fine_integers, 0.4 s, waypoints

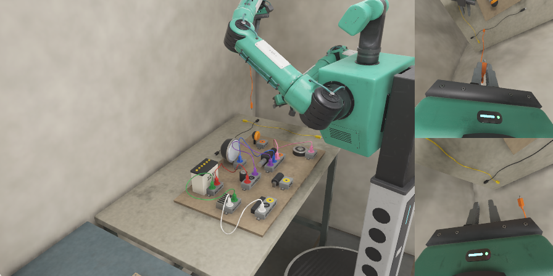R 557 -170 1026, 70 -31 -64, 40 92 0, 22. L 634 -71 1407, 24 -11 -97, 41 91 0, 11. Base. Camera -480 1229 1740, 67 -58 -46, -68 -73 -6
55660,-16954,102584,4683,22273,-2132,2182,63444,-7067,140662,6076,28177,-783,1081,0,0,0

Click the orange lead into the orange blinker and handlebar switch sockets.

56150,-16185,102600,5013,22425,-2247,4181,63435,-7084,140668,6241,28193,-798,0,9,-8,-7
